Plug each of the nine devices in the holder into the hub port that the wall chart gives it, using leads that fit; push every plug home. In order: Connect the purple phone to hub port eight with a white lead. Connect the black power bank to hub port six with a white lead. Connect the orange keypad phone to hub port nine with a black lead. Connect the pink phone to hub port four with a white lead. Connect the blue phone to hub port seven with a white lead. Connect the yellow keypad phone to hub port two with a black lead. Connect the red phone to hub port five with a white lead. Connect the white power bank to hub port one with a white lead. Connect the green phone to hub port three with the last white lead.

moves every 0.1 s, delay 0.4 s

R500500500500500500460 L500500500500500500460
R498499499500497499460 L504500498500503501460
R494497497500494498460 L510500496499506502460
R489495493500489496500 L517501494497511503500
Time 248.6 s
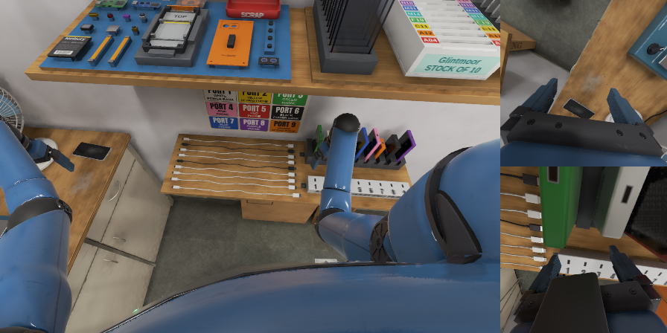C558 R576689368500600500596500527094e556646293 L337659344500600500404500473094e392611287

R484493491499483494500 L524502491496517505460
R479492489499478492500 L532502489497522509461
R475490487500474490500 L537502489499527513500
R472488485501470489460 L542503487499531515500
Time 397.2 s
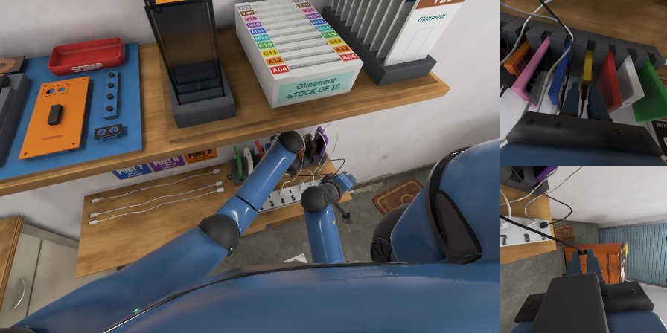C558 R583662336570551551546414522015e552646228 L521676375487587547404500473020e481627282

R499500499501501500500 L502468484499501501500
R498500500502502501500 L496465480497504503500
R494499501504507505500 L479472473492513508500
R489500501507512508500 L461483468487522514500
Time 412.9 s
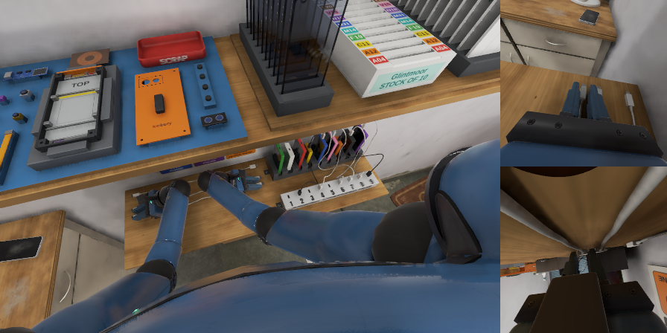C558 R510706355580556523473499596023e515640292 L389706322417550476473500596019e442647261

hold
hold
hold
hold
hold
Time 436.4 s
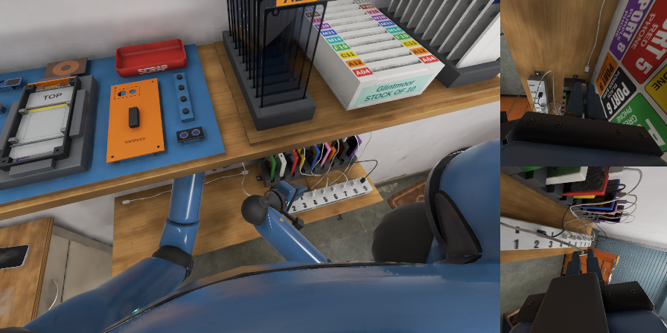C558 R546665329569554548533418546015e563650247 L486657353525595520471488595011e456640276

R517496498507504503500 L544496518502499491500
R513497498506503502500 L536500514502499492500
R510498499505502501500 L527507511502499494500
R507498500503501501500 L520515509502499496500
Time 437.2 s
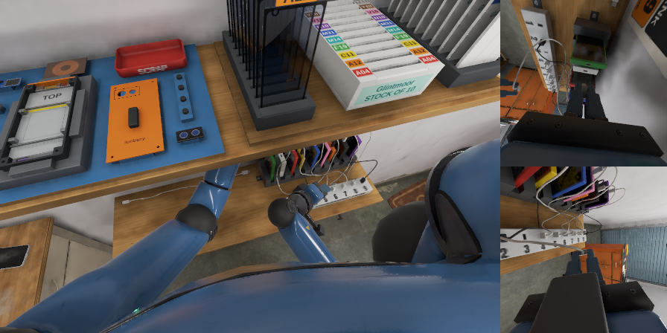C558 R562662328570550551546414523015e568646234 L526656367546588513473500596011e469627289

L500507500
hold
hold
L500503500
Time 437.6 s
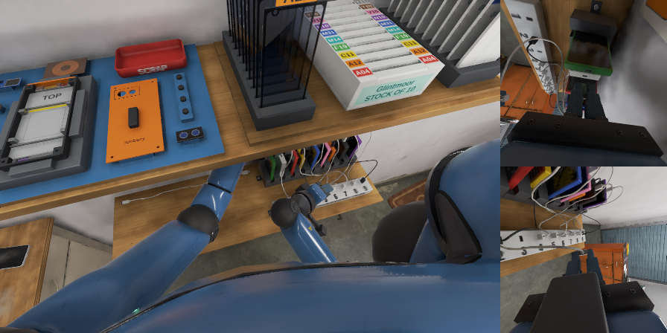C558 R563662328570550551546414522015e568645233 L528665368548587513473500596011e469628288

L499505500500499499500
L499506500
L499505500
L500505500
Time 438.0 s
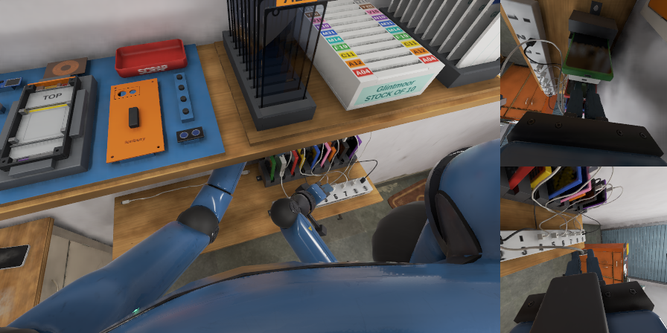C558 R563662328570550551546414522015e568645234 L528667368548587513473500596011e469628288

L500506499
L500508499
L500510499
L499513499
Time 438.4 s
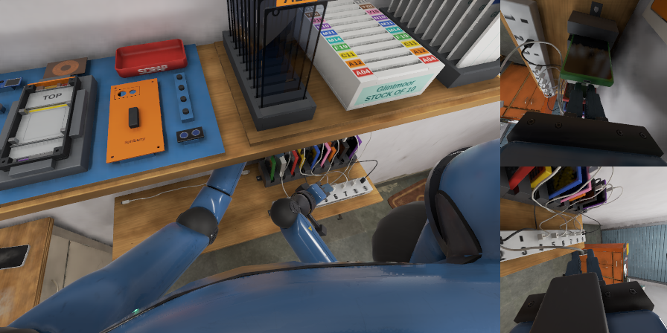C558 R563662328570550551546414522015e568645234 L528669369549586514472500596011e468629288

L500513500
L500512500
hold
L499509500
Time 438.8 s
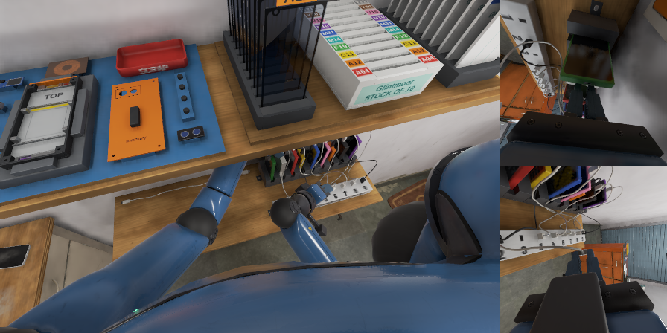C558 R563662328570550551546414521015e568645234 L529670369549586515472499596011e468629288

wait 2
L500506500
L499503500499500502510
L499501500
L500500500
hold
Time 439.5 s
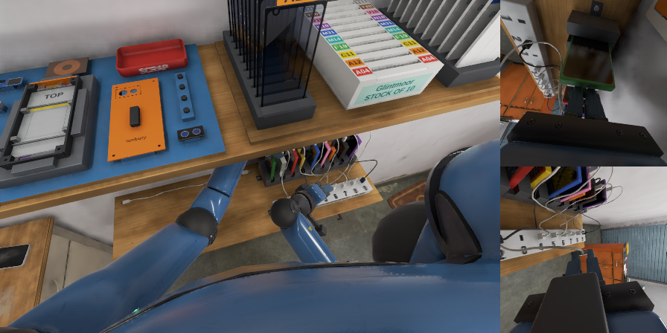C558 R563662328570550551546414521015e568645234 L529671369550586514472500596011e468629288

L500499500
hold
L499498499
L498495499
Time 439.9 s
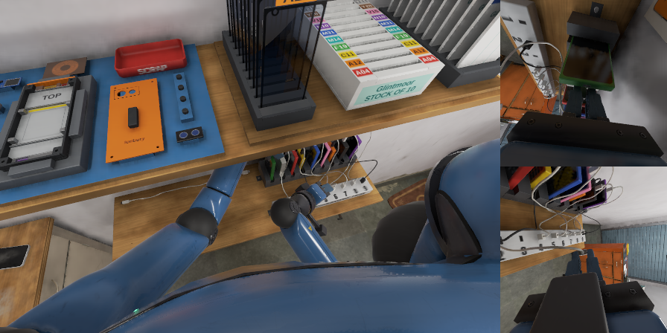C558 R563662328570550551546414522015e567645233 L528671368549586514473500596021e468629287

L496490499
L491481498
L486475496
R499500500501502502500 L476473491500501503500
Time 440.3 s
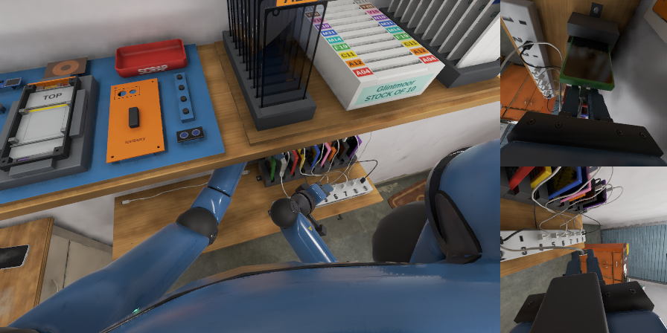C558 R563662328570550551546414522015e568645234 L528670368548587514472500596021e468629287

R498500501504506504500 L465475485500503508500
R496500503507511507500 L453484478500506515500
R494500504509516509500 L445493474502507520500
R492500505511518511500 L442499473509506521500
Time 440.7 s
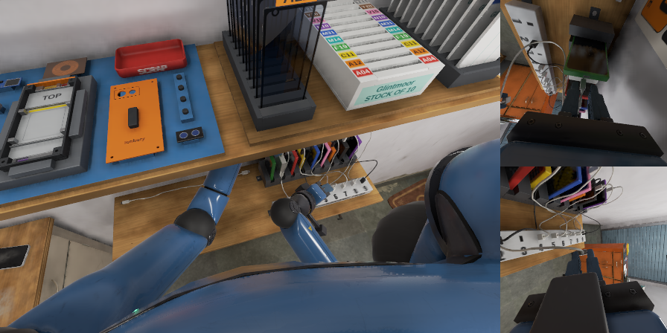C558 R563662328570551551547414521015e567646234 L523661367548587514473500596021e465631286

R492500505512519512500 L442502474517506520500
R492500505512519513500 L441503474517507523500
R491500505513519514500 L439505473513508526500
R491500506515517515500 L439507474508507528500
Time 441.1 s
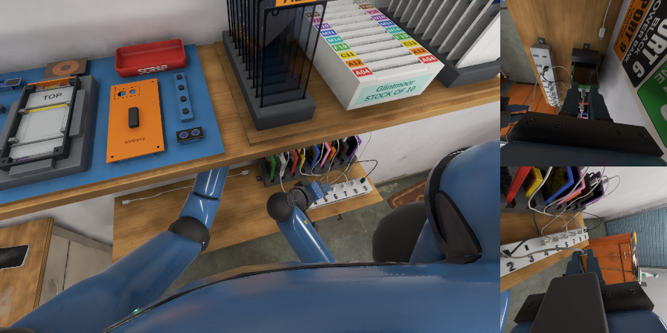C558 R561662329573553543559419501015e562649241 L501655357527595515481490598021e461637279

R490501508517516516500 L439509474503506529500
R490501509518516517500 L440510474497505528500
R490501509518516518500 L440511474493504526500
R489501509518517519500 L440513473490502524500
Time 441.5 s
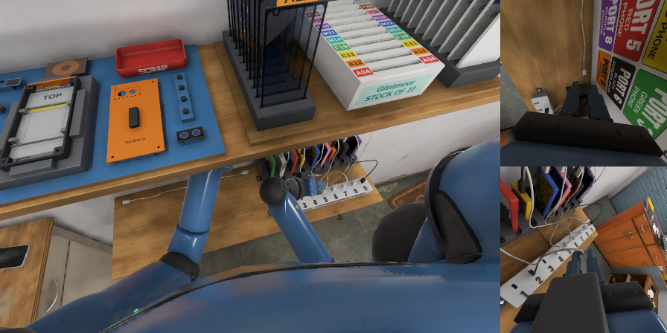C558 R557662332572561534569436467015e556651249 L475657346497593536501464593021e454647260

R488500509518518519500 L441514473488500522500
R489500509517519518500 L442514473487498519500
R489500509515519517500 L445513475487498516500
R491500507513515515500 L454511480492500514500
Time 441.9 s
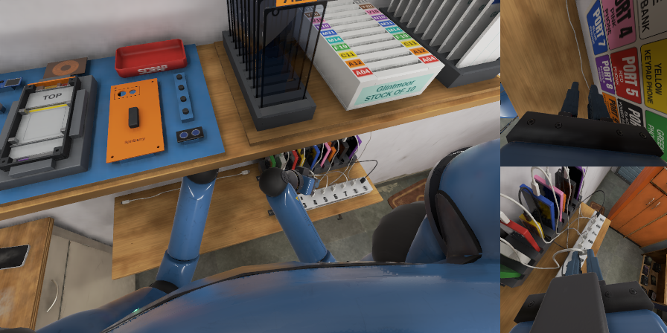C558 R552663336563570534570469435015e553651252 L448661334463587533520473594021e449650248

R493500506511511512500 L464508485497502512500
R496500504508508508500 L475505489499502508500
R498499502505505505500 L485503493500502505500
R499500501 L494502497500501503500
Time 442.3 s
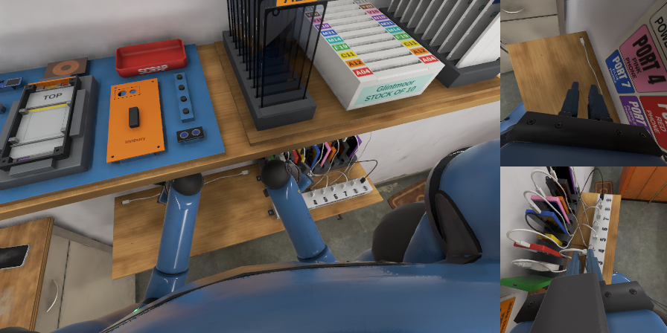C558 R547663340553577536551505414015e551652255 L424667323441579517523496597021e445652239

hold
L500500501
hold
hold
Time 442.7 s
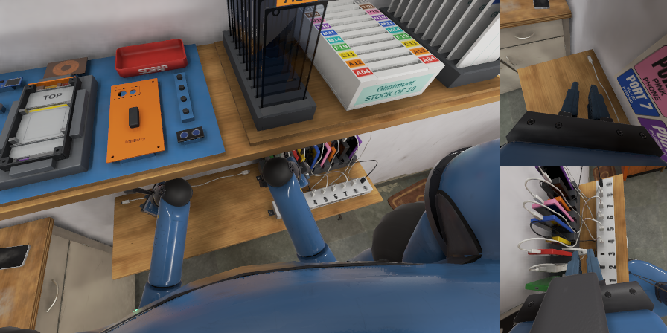C558 R546663342549578539540519411015e551652256 L414669319433572518526500597021e444652234

R500499499
B500503500
B497512500
B494523499
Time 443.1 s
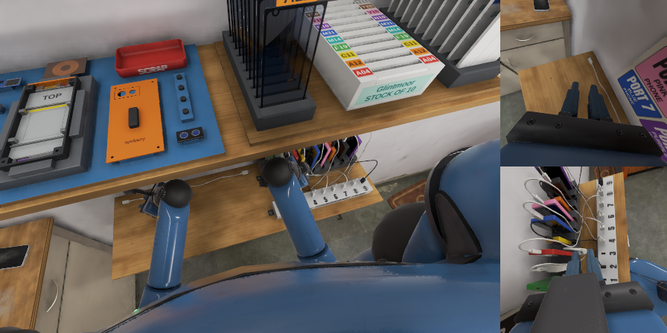C558 R546663342549578539541519411015e551652255 L414669319433572518526500597021e444652233

B492532499
B492536500
B492534500
B494525500
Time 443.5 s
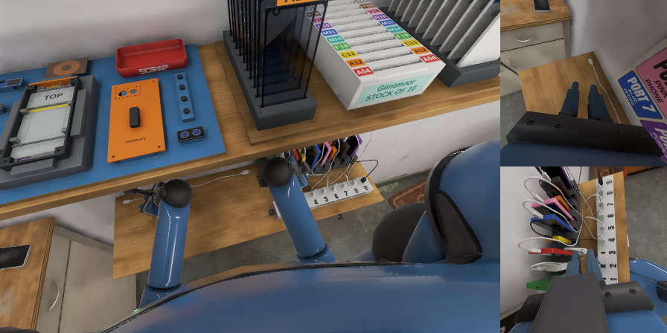C559 R545664341548579539540519411015e548652253 L413669319432572518526501597021e441652231

B497513500
hold
hold
hold
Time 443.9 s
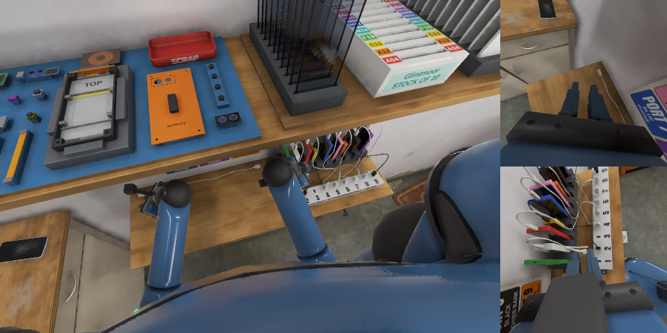C558 R547662342549578539541519411015e553652256 L415669320433572518526500597021e446652234

hold
hold
hold
hold
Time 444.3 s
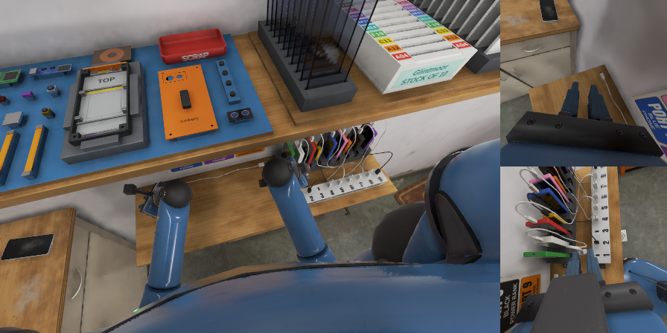C558 R545663341548578539541519411015e550652255 L413669319433572518526500597021e443652233

hold
hold
hold
hold
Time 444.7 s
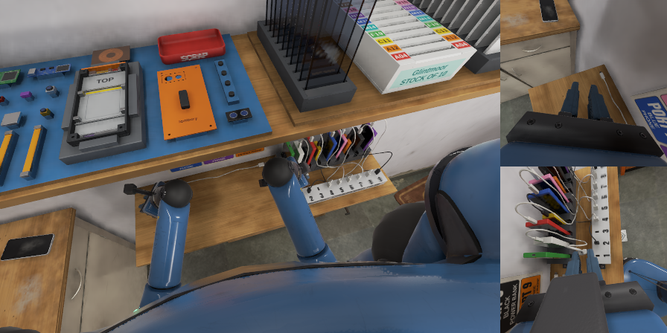C558 R546663342549578539541519411015e552652256 L414669320433572518526500597021e445652234

hold
hold
hold
hold
